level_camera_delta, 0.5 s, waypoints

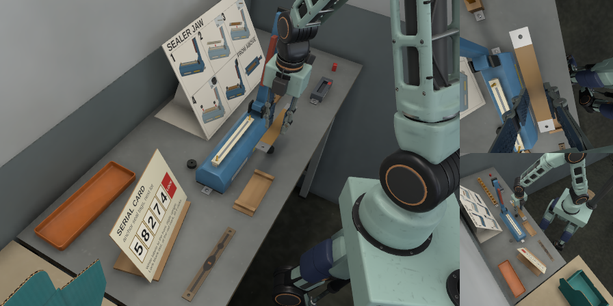R 181 708 789, 1 100 0, 88 -1 -48, 31. Base. Camera 841, 6 72 69, 100 -8 0

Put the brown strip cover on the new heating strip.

R398491480500500501490 B500500500
